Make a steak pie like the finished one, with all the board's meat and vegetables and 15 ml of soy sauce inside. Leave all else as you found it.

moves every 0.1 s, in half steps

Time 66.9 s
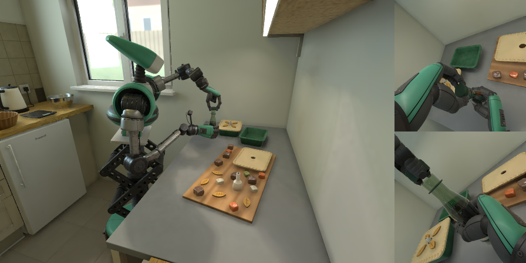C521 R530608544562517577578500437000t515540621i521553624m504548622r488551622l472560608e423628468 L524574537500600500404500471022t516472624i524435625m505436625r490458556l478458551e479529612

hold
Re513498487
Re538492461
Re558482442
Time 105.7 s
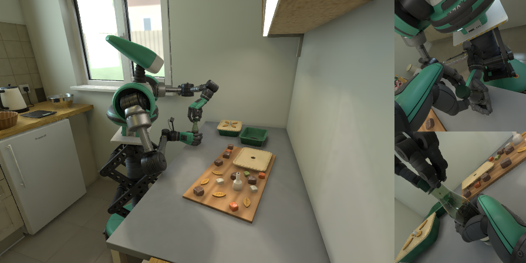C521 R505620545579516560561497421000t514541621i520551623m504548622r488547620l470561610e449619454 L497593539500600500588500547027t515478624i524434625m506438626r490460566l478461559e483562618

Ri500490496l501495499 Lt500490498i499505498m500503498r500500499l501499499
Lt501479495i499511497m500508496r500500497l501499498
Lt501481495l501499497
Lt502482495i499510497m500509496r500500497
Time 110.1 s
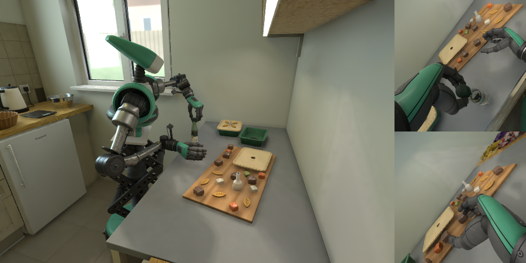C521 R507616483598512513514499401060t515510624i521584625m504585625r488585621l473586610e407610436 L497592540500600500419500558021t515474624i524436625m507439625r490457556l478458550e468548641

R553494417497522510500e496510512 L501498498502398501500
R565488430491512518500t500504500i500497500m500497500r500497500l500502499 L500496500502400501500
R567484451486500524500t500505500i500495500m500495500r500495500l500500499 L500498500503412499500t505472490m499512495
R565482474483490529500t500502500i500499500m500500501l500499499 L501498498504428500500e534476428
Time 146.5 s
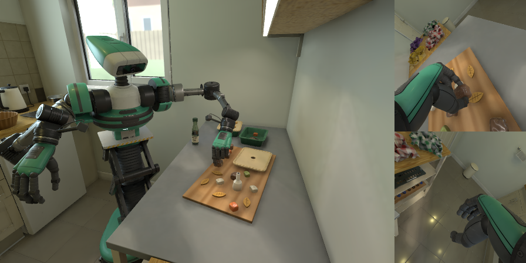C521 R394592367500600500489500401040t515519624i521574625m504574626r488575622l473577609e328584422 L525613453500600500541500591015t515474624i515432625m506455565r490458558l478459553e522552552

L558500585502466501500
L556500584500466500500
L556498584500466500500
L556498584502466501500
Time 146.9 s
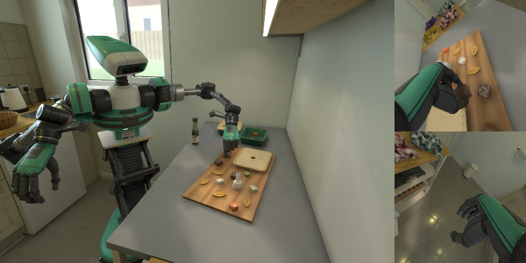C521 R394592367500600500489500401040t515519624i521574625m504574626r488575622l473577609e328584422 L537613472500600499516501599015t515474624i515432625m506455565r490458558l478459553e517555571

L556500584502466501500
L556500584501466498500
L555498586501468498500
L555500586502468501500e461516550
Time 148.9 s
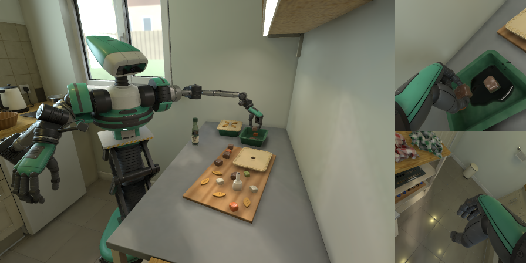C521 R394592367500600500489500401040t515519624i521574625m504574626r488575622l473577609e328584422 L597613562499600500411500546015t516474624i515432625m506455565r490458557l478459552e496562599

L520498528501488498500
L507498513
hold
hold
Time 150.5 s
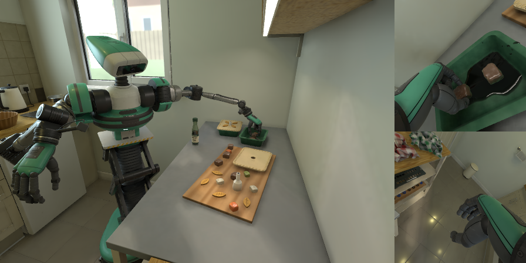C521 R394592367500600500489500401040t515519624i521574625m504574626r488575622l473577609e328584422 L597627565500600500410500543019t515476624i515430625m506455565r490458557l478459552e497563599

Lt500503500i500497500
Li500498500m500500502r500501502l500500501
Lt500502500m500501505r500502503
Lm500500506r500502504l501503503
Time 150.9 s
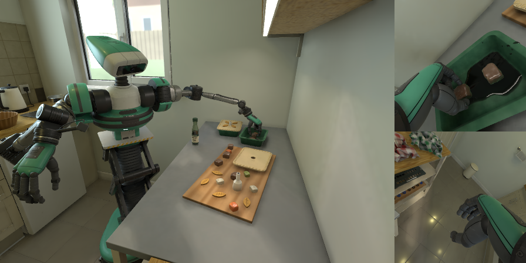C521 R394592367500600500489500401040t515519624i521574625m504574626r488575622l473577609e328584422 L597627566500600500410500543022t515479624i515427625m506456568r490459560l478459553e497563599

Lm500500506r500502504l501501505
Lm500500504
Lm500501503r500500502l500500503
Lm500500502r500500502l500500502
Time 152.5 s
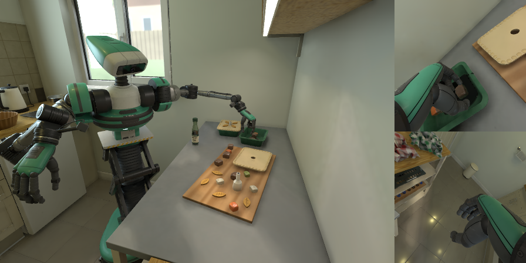C521 R394592367500600500489500401040t515519624i521574625m504574626r488575622l473577609e328584422 L578615544494599491416500554023t515480624i515426626m506456574r490460566l478461559e489563605

L433500428492512507500
L434500426491512509500
L434500426489512508500
L434500426490512506500e497504501
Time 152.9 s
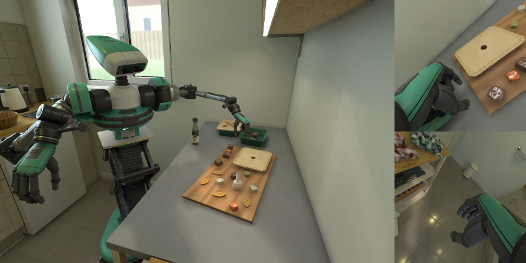C521 R394592367500600500489500401040t515519624i521574625m504574626r488575622l473577609e328584422 L563615527489598485421500561023t515480624i515426626m506456574r490460566l478461559e487563606

L435500429492512507500e504506497
L435500429491512509500e507502495
L439498431491512509500e513498493
L444500438492510507500e513502491
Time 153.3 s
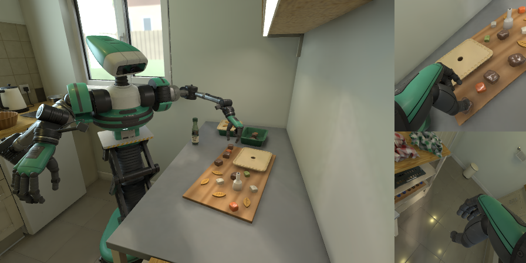C521 R394592367500600500489500401040t515519624i521574625m504574626r488575622l473577609e328584422 L549615512482596481426499568023t515480624i515426626m506456574r490460566l478461559e489564605

L457498451494508504500
L472500468496504503500
L486500484496502503500
L496500496
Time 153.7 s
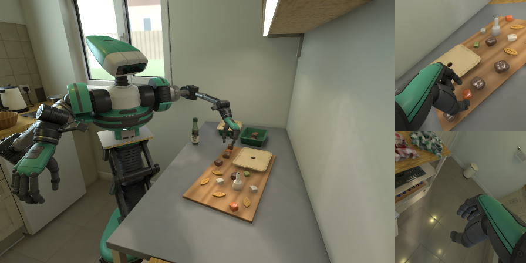C521 R394592367500600500489500401040t515519624i521574625m504574626r488575622l473577609e328584422 L544615506479595479429500570023t515480624i515426626m506456574r490460566l478461559e490563604

hold
hold
L503514495500498500500
L505530489500496500500t500499500i500501500
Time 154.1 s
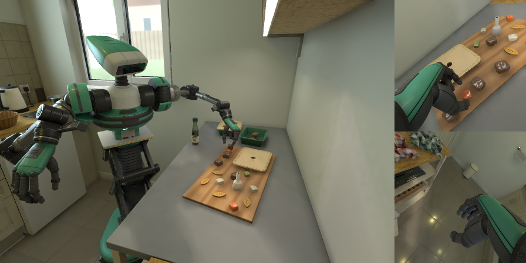C521 R394592367500600500489500401040t515519624i521574625m504574626r488575622l473577609e328584422 L544617505479595478428500569023t515480624i515426626m506456574r490460566l478461559e491563603

L505540491t500495499i500505499m500500499r500500499
L502542496t500497500i500503500m500500501r500500501
L501538498500498500500t500495500i500505500r500500501
L500530500m500500501
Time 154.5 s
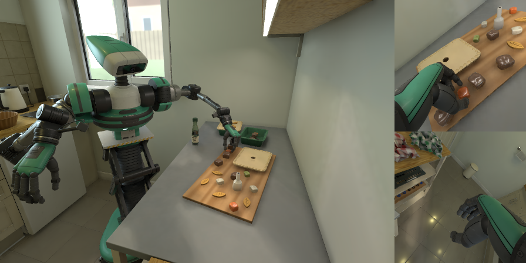C521 R394592367500600500489500401040t515519624i521574625m504574626r488575622l473577609e328584422 L545625504479595478427500568017t515475624i515430625m506457574r490460567l478461559e493562602

L499516502t500496500i500505500
Li500504499m500500499r500500499
Lt500499500i500502500m499500500
Lt500497499i500503499
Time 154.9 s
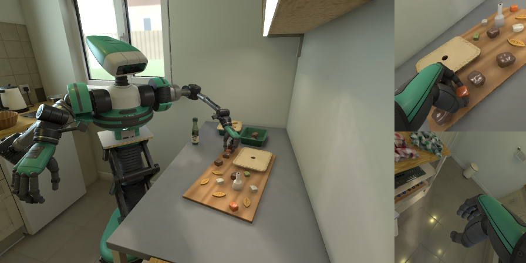C521 R394592367500600500489500401040t515519624i521574625m504574626r488575622l473577609e328584422 L545627504480595478427500568013t515473624i515434625m506457574r490460566l478461559e494562601

Lt501493499i501506499m500500497r500500497l501500498
Li501507498
Lr500500497l501500497
Lm500500497r500500497
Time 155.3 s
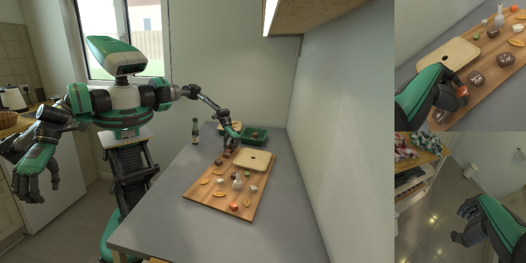C521 R394592367500600500489500401040t515519624i521574625m504574626r488575622l473577609e328584422 L545627504480595478427500568011t515472624i516436625m506456571r490460563l479461557e493562601

Lt500493498i500506499m500500497r500500497l500500498
Lm500500497r500500497l500500498
L500496500m500500497r500500497l500499498
L502476501e496508503
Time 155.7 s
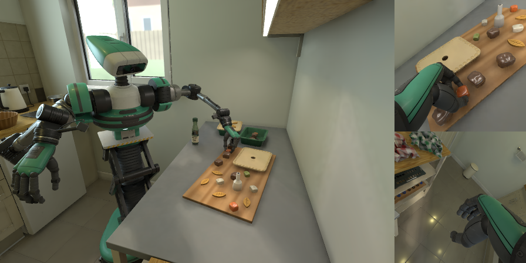C521 R394592367500600500489500401040t515519624i521574625m504574626r488575622l473577609e328584422 L545626504480595478427500568010t515471624i515435625m506456567r490460559l479460554e493562602

L505454503t501494499m500500497r500499498l500499498e492508507
L517446515500496500500e491506509
L534448531500492500500
L554468548500488500500m500499499r500499499l500499499
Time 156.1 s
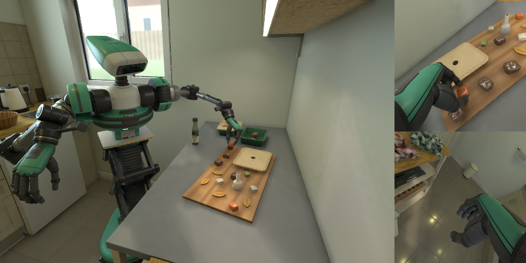C521 R394592367500600500489500401040t515519624i521574625m504574626r488575622l473577609e328584422 L550615509481595477424500565010t515471624i515435625m506456565r490459558l479460553e491563603

L571486563500486500500
L577498568500484500500e499504502
L577500568500484500500e501508498
L577500568501484498500e505508494
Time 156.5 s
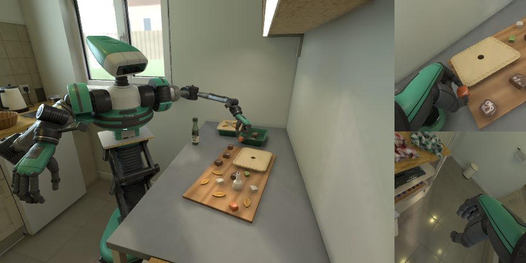C521 R394592367500600500489500401040t515519624i521574625m504574626r488575622l473577609e328584422 L567614523483595475417500556011t515471624i515435625m506455564r490458557l478459552e490564603

L576500568503484499500
L571498563501484498500
L566500560501484498500t499494498r499499500
L553500547500488500500
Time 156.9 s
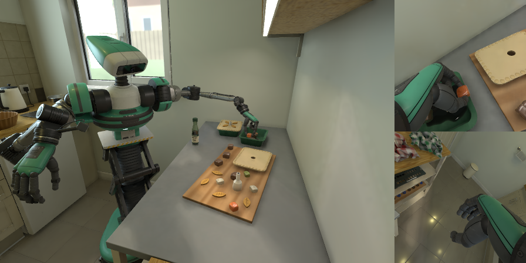C521 R394592367500600500489500401040t515519624i521574625m504574626r488575622l473577609e328584422 L582614537486595473411500546011t515471624i515435625m506455564r490458557l478459552e493564601

L536500532500492500500
L517498515
L504498504
hold
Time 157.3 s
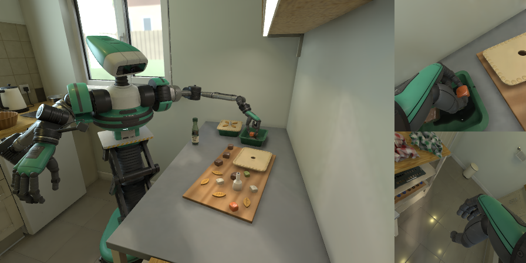C521 R394592367500600500489500401040t515519624i521574625m504574626r488575622l473577609e328584422 L586614540487595473410500544011t514471624i515435625m506455564r490458557l478459552e495564600

hold
L499522502
L499544502e502512496
L500552500
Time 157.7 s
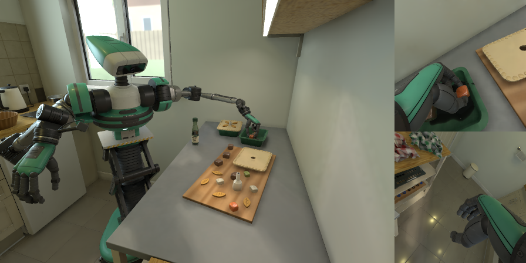C521 R394592367500600500489500401040t515519624i521574625m504574626r488575622l473577609e328584422 L585620540487595473410500544011t514471624i515435625m506455564r490458557l478459552e495565600

L502548501
L499540502
L500528500t501496499i501505499
Lt500499500i500502500
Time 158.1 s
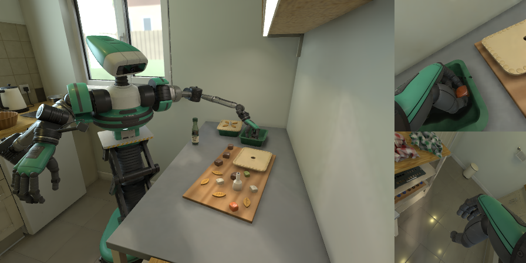C521 R394592367500600500489500401040t515519624i521574625m504574626r488575622l473577609e328584422 L586628540487595473410500544011t514471624i515435625m506455564r490458557l478459552e496566599

L500502500t500501500i500499500
Lt500501500i500499500
Lt500502500i500498500
Lt500502500i500497500
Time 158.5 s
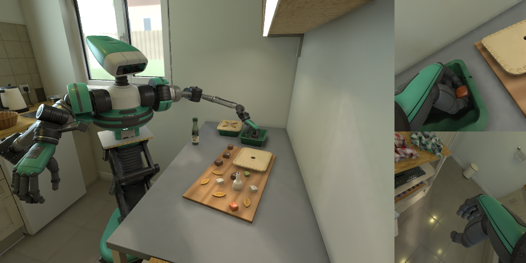C521 R394592367500600500489500401040t515519624i521574625m504574626r488575622l473577609e328584422 L586628540487595473410500544014t514473624i515433626m506455564r490458557l478459552e496566599

Lt500502500
Li500498500m500501503r500500502l500502502
Lt501502500m500501507r500500504l501502503
Li500499500m500501507r500500504l501501506
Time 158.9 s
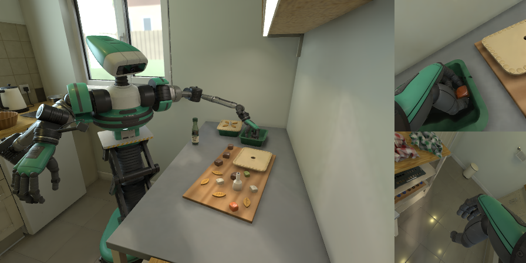C521 R394592367500600500489500401040t515519624i521574625m504574626r488575622l473577609e328584422 L586628540487595473410500544017t514475624i515431626m506457569r490458560l478461554e496566599

Lm500502504r500502506l501500504
Lm500500502r500502504l500500503
Lm500500502r500502503l500500502
Lr500500502
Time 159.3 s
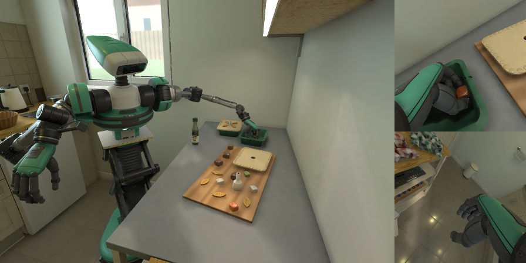C521 R394592367500600500489500401040t515519624i521574625m504574626r488575622l473577609e328584422 L586628540487595473410500544017t515476624i515430626m507457572r490460565l478461558e496566599

Lm500500502
Lm500499502
hold
hold
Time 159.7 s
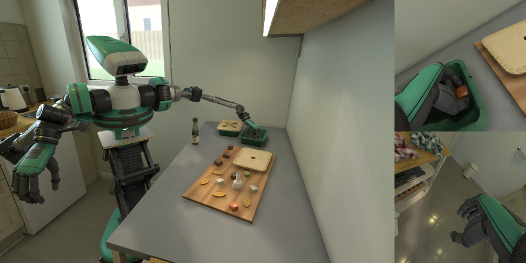C521 R394592367500600500489500401040t515519624i521574625m504574626r488575622l473577609e328584422 L586628540487595473410500544018t515476624i515430626m507457574r490459566l478461559e496566599

hold
hold
hold
hold
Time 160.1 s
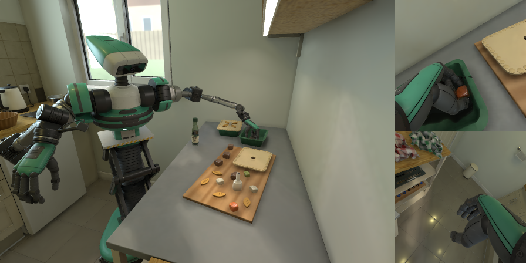C521 R394592367500600500489500401040t515519624i521574625m504574626r488575622l473577609e328584422 L586628540487595473410500544018t515476624i515430626m507456574r490459566l478461559e496566599

hold
L500476500
L500450500
L496434498
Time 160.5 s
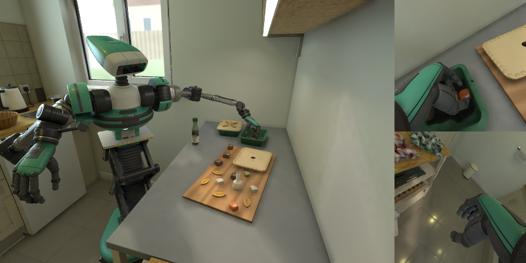C521 R394592367500600500489500401040t515519624i521574625m504574626r488575622l473577609e328584422 L586621540487595473410500544018t515476624i515430626m507456574r490459566l478461559e495565600

L493432496503504499500t500503501i500497500
L484454492505516494500t500509501i500492500
L474480485509528491500t500509500i500491500
L469494482512534490500e494506504
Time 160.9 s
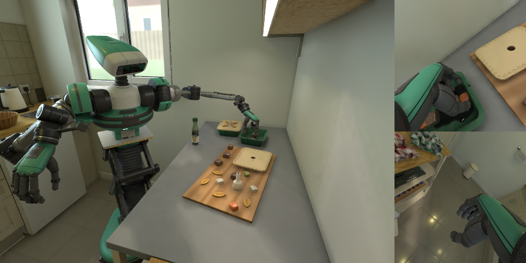C521 R394592367500600500489500401040t515519624i521574625m504574626r488575622l473577609e328584422 L581613538489597480417502556030t515484625i515422626m507456574r490459566l478461559e494564601

L467498481510534489500e494508504
L467500481510534489500e494508504
L467500481510534489500
L465500480510536489500
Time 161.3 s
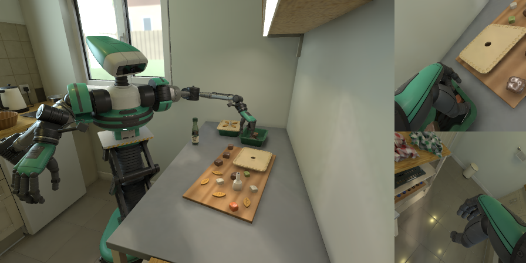C521 R394592367500600500489500401040t515519624i521574625m504574626r488575622l473577609e328584422 L574613534493599490435503576032t515485624i515421626m507456574r490459566l478461559e492565602

L467498481510536489500
L466498483510534489500
L464500482508534488500
L464500482506534488500
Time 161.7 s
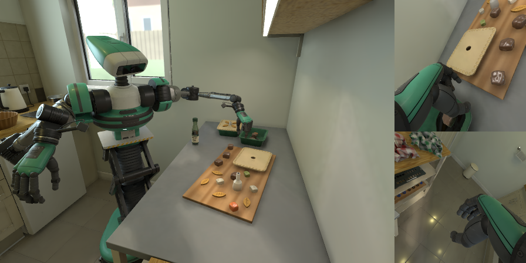C521 R394592367500600500489500401040t515519624i521574625m504574626r488575622l473577609e328584422 L567613530501600498457502590032t515485624i515421626m507456574r490459566l478461559e491565603

L466500483505534487500
L466500483505534487500
L464500482503534486500e488512505
L465500485501534485500e488512505
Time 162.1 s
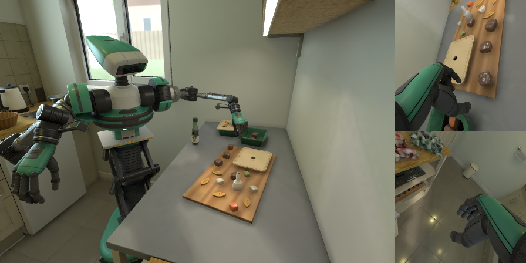C521 R394592367500600500489500401040t515519624i521574625m504574626r488575622l473577609e328584422 L560613526512599500482503598032t515485624i515421626m507456574r490459566l478461559e489567604

L465498485500534487500e488512505
L465500485502534487500
L465500485503534486500
L467500486501532485500
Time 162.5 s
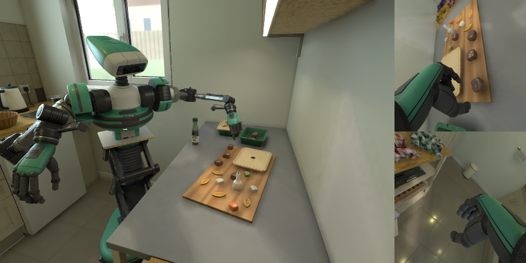C521 R394592367500600500489500401040t515519624i521574625m504574626r488575622l473577609e328584422 L553613523523597497508502600032t515485624i515421626m507456574r490459566l478461559e487568605

L469500486500530487500
L476500490500522491500
L486500493501516494500
L493500496
